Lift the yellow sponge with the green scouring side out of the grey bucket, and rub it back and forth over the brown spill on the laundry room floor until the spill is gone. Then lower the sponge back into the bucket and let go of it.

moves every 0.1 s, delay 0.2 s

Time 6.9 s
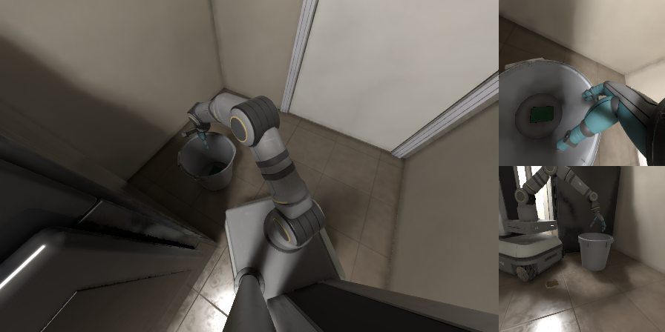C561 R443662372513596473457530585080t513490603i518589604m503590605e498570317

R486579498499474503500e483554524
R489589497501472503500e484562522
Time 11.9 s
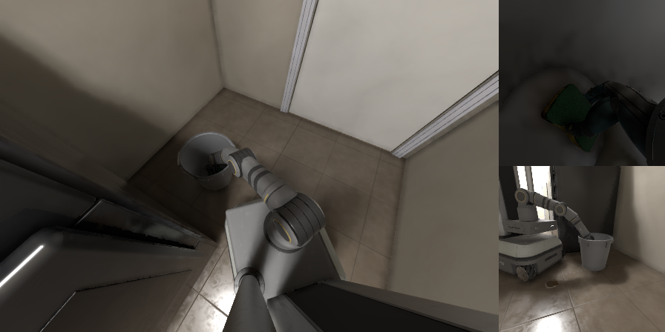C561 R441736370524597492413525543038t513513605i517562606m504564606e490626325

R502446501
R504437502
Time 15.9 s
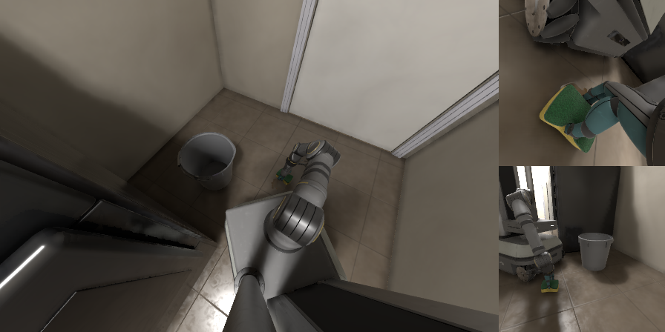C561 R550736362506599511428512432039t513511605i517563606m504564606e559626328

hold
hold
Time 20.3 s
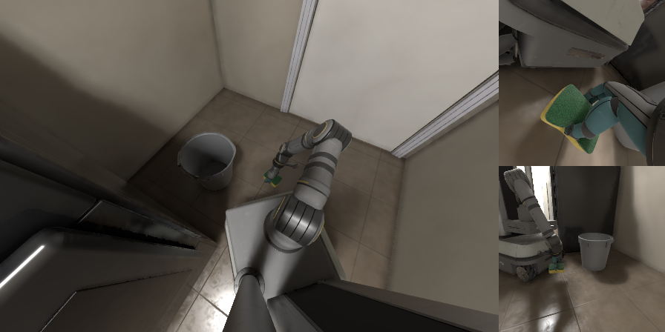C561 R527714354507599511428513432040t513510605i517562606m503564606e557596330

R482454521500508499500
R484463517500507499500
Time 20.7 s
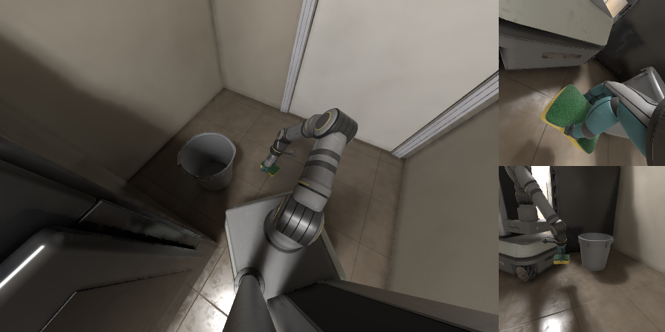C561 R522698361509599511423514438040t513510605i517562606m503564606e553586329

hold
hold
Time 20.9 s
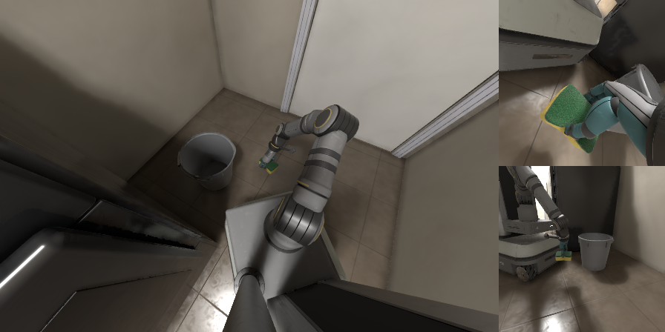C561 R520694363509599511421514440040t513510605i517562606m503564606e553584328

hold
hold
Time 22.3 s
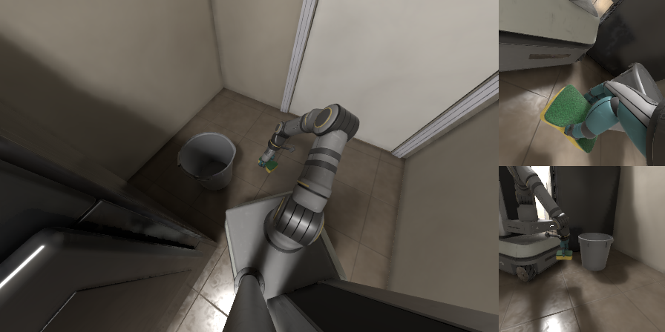C561 R519692364510599510420514442040t513510605i517562606m503564606e552583328

R461449522500515498500
R456449522500517498500
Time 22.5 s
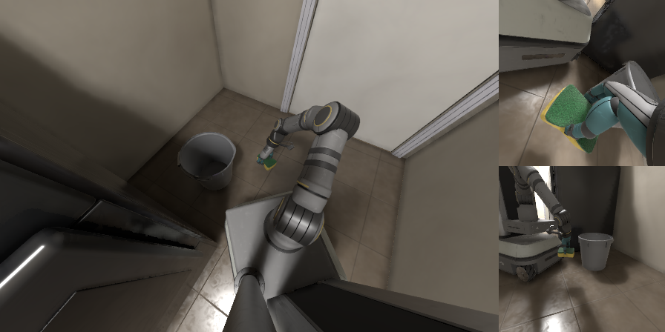C561 R516687366511599510417515446040t513510605i517562606m503564606e549579327

R452451520500518498500
R448454518501518498500
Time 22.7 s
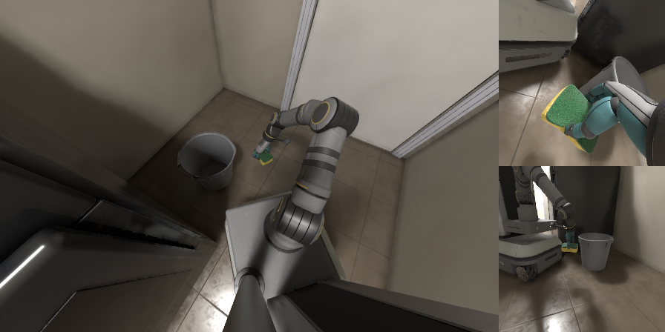C561 R510678370513599509413516454040t513510605i517562606m503564606e545575326

R443459516501519498500
R439464513501519498500
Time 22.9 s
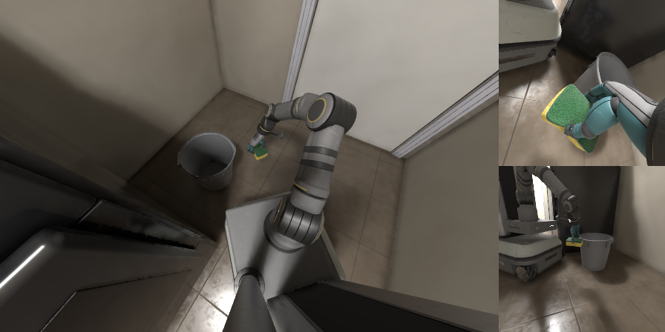C561 R502671373516598507409517462040t513510605i517562606m503564606e541571325

R435473509500520498500
R432482506500520498500
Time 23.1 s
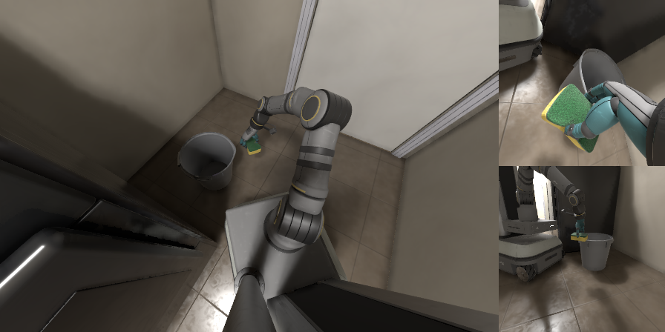C561 R493664375518598506406519472040t513510605i517562606m503564606e536569324

R431495501500520497500
R432508498501519497500
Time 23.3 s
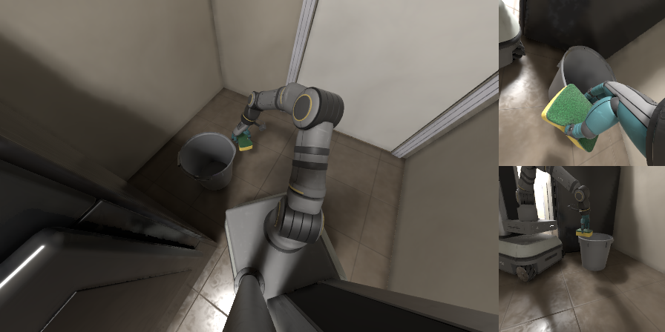C561 R483660377520598504404520482040t513510605i517562606m503564606e530568324

R436523494501519498500
R441536492501519498500
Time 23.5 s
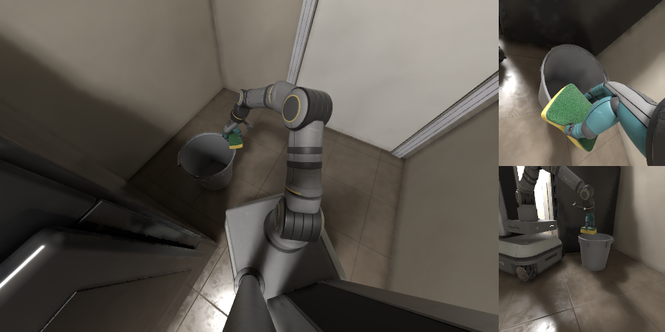C561 R472659377522598502403522493040t513510605i517562606m503564606e523569325

R450547491501518498500
R458555491501518498500
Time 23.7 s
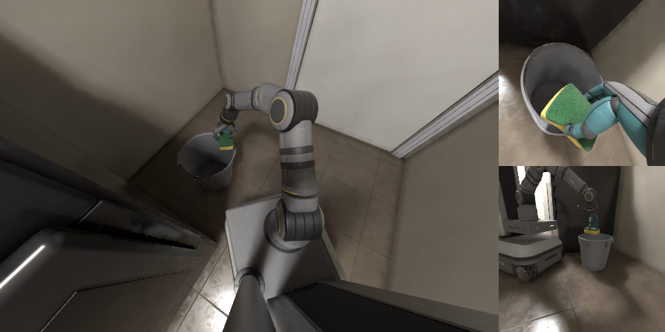C561 R462663376524597500403524503040t513510605i517562606m503564606e516571326

R466561491501517498500
R472565492501517498500
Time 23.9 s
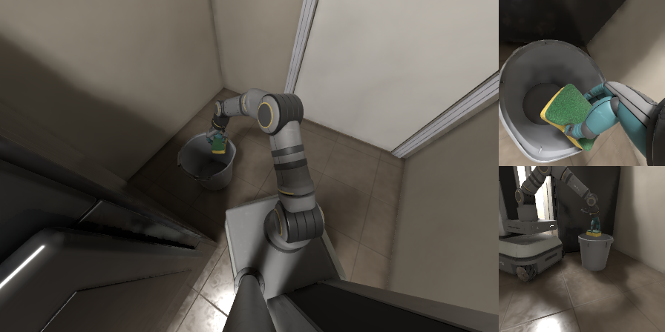C561 R454670375525597498404525513040t513510605i517562606m503564606e509576327

R478568493501515498500
R482569494501514498500
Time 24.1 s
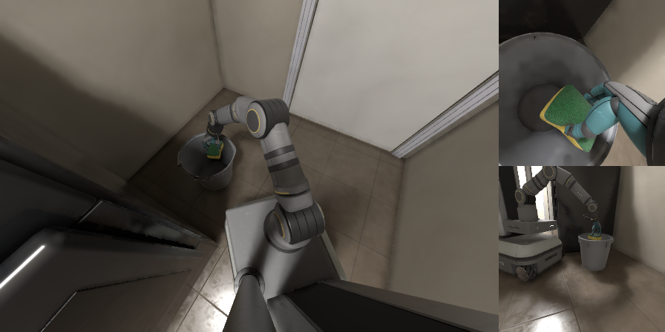C561 R449680373526597495406526522040t513510605i517562606m503564606e503581327

R486570495501513498500
R489570496501512499500
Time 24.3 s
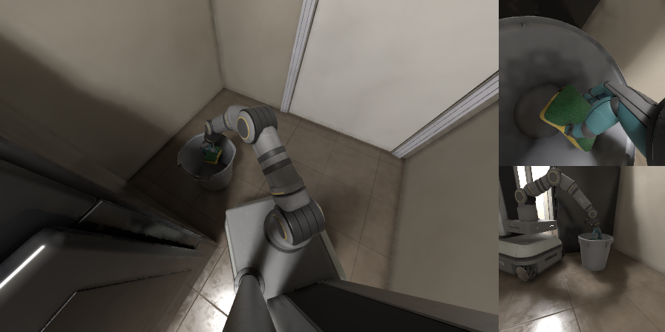C561 R445691372526596493409527530040t513510605i517562606m503564606e497588328

R492571497501508499500
R494570497501505500500
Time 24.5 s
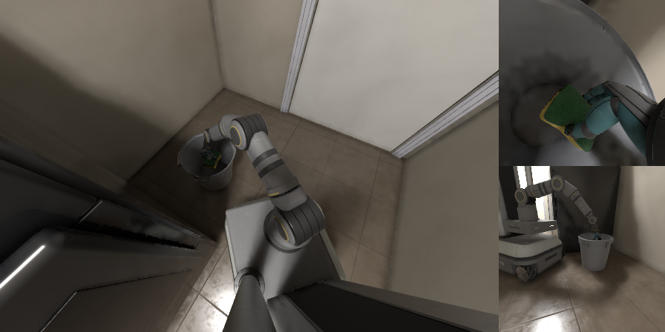C561 R443702371527596491411528537040t513510605i517562606m503564606e492597328

R496565498
R498558498
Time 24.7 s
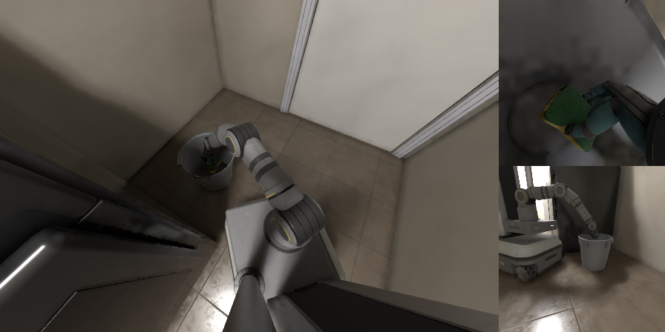C561 R441713371527596490413529541040t513510605i517562606m503564606e490607327

R499547499
R500538499
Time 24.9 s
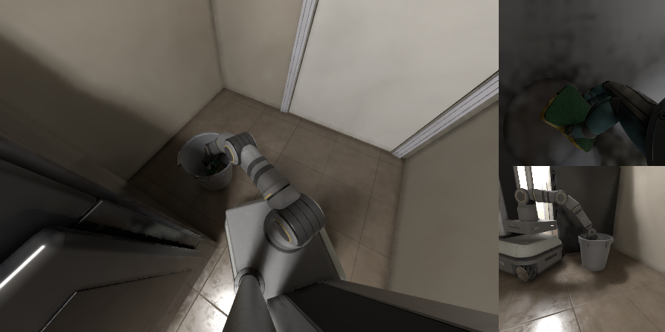C561 R440723370527596490414529542040t513510605i517562606m503564606e489617327

R500527500
R500518500
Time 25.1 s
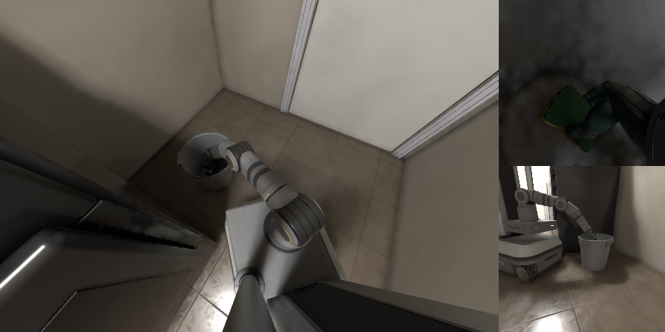C561 R440731370527596490414529542040t513510605i517562606m503564606e489625325

R500510500
hold
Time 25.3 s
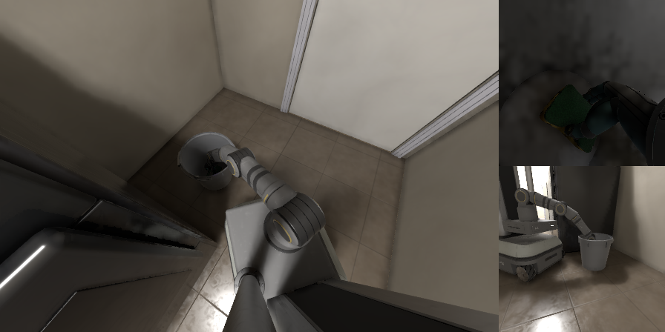C561 R440735370527596490414529542040t513510605i517562606m503564606e490630324

hold
hold
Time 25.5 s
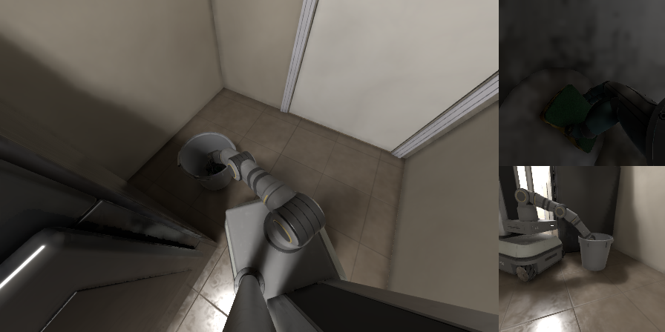C561 R440737370527596491414528542040t513510605i517562606m503564606e490632323

hold
hold
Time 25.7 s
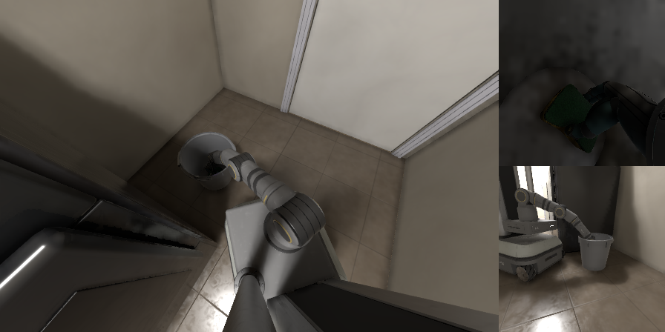C561 R440737370527596491414528542040t513510605i517562606m503564606e490632323

hold
hold
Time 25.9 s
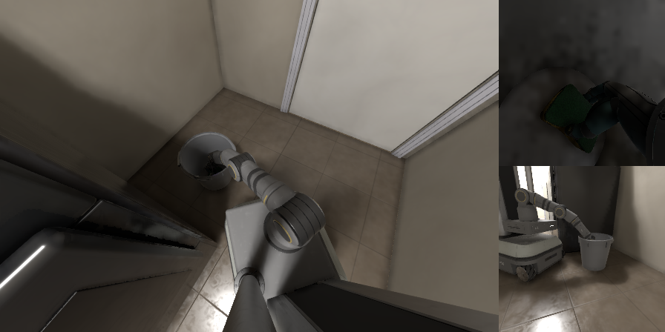C561 R440737370527596491414528542040t513510605i517562606m503564606e490632323

R499499500
hold
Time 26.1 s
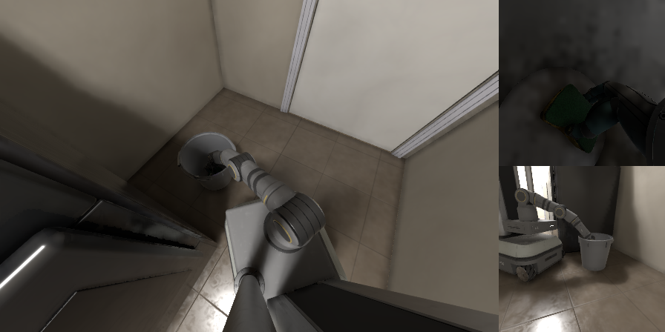C561 R440737370527596491414528542040t513510605i517562606m503564606e490632323

hold
R500499500
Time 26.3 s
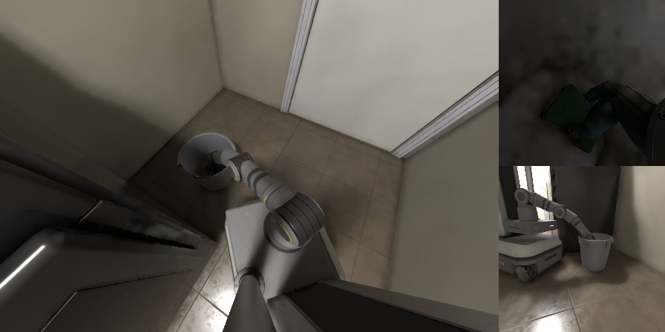C561 R440737370527596491414528542040t513510605i517562606m503564606e490632323

hold
hold
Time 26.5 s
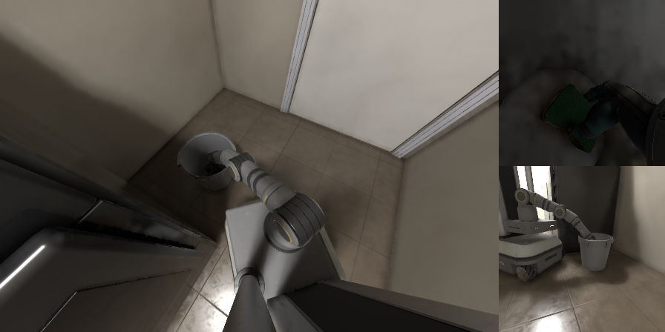C561 R440737370527596491414528542040t513510605i517562606m503564606e490632323

Rt500506500i500499500m500498500
R500498500t500497501i500508501m500507500
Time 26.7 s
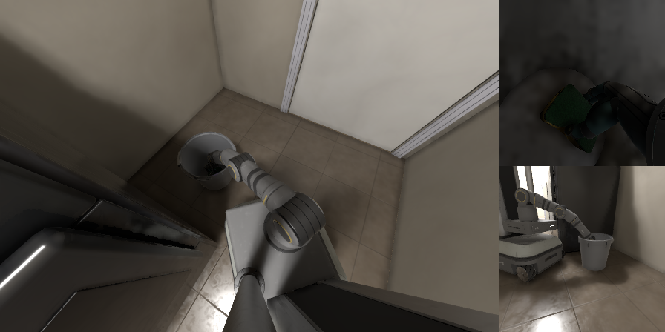C561 R440737370527596491414528542040t513510605i517562606m503564606e490632323

Rt500487500i500518500m500517499
Rt500486500i500519499m500518499
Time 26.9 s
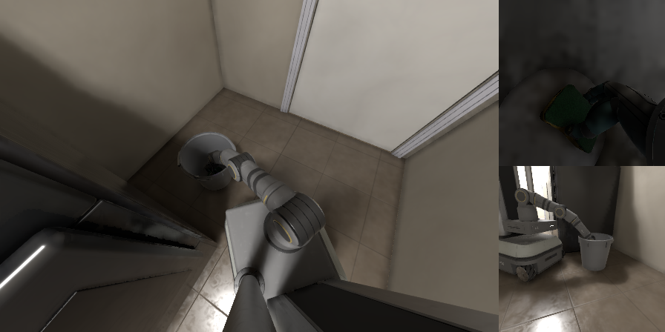C561 R440737370527596491414528542042t512510605i517564606m503565606e490632323

Rt500488499i500515498m500515499
Rt500494499i500509498m500507499
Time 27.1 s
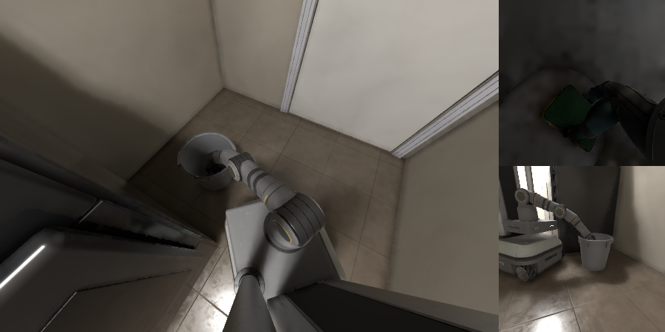C561 R440737370527596491414528542061t512502605i518575607m503575606e490631323

R501499500t500499500i500505499
Ri501500500
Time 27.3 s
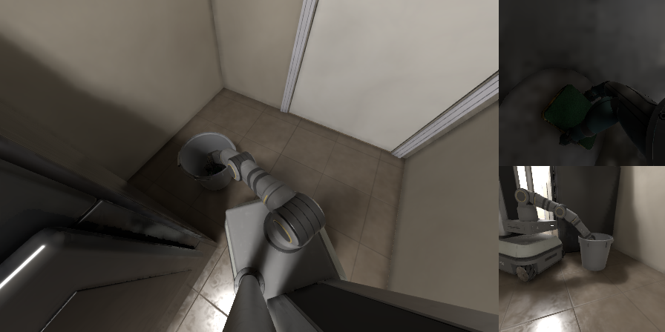C561 R440737370527596491414528542077t512494605i518584605m503583605e490631323

Ri500498500
R500497500
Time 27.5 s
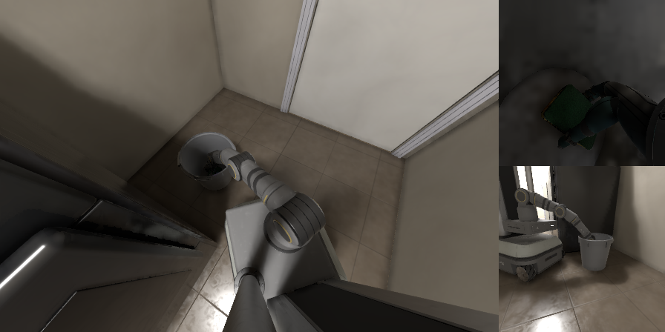C561 R440737370527596491414528542080t512494604i518587605m503584605e490631323

R500494500i500499500m500499500
R500488500
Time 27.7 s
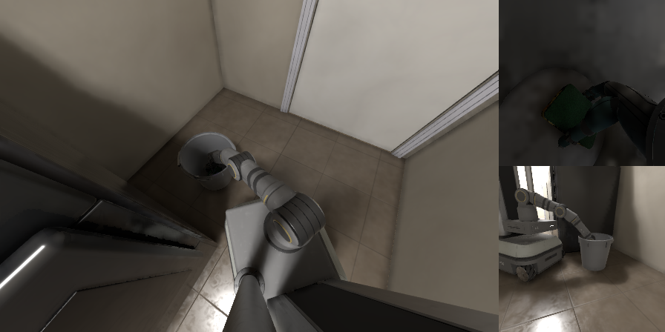C561 R440737370527596491414528542078t512494605i518585605m503585605e490631324

R500476500
R500464500
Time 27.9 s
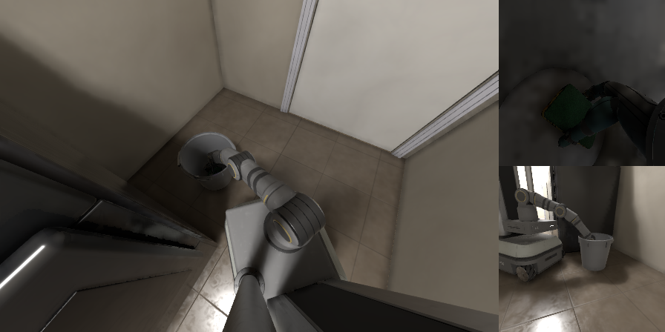C561 R440736370527596491414528542078t512494605i518585605m503585605e490629324

R500449501
R500440500
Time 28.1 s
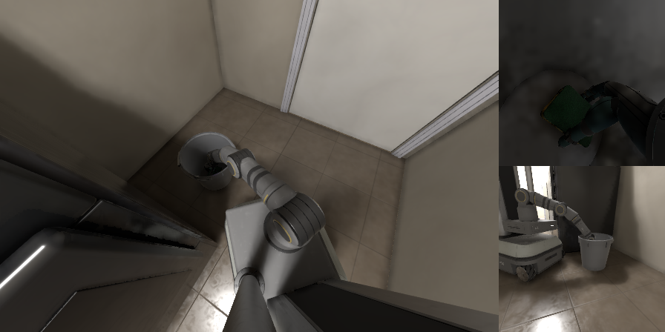C561 R440732370527596491414528542077t512494605i518585605m503584605e489623326

R500433500
R500431499
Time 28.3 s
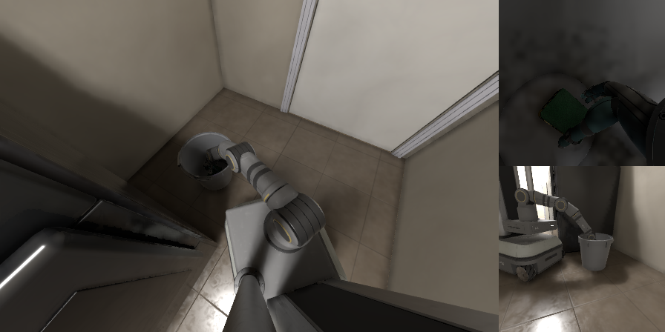C561 R440724370527596491414528542077t512494605i518585605m503584605e489613327

R501430500
R501430500
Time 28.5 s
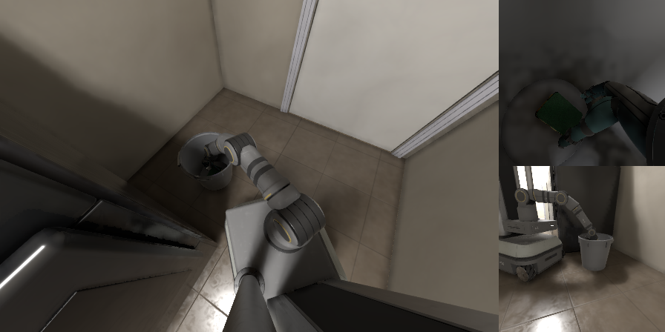C561 R440714370527596491414528542077t512494605i518585605m503584605e490602327

R500430500
R500431499e507451483
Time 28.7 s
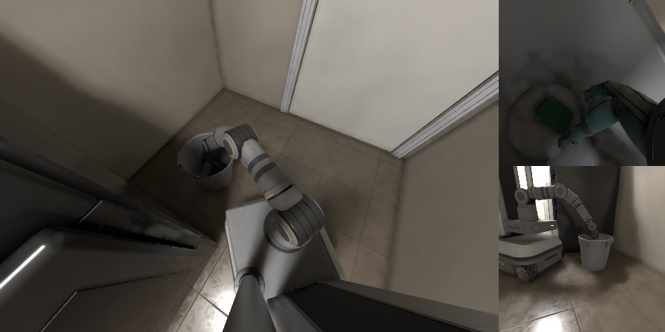C561 R440703370527596491414528542077t512494605i518585605m503584605e491593326

R501431499
R502431498
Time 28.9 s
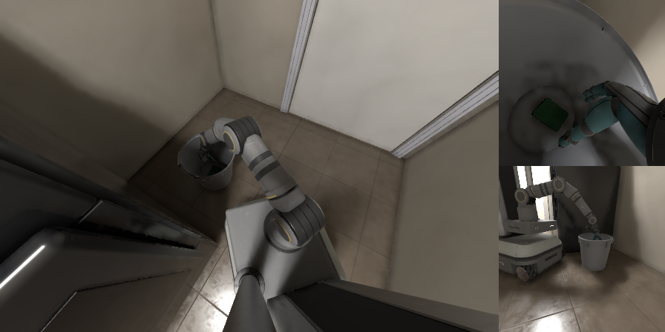C561 R440692370527596491414528542077t512494605i518585605m503584605e492585323

R505431496
R507431492
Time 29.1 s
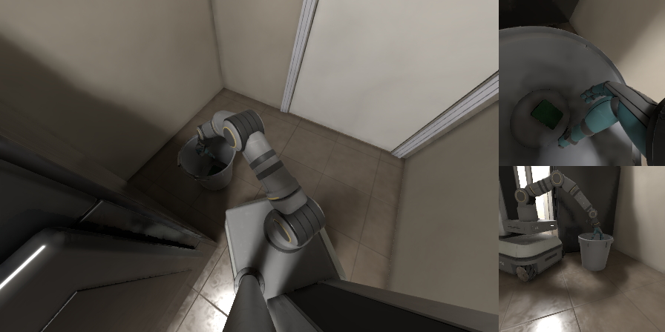C561 R440681370527596491414528542077t512494605i518585605m503584605e494578320

R511433488
R514436484
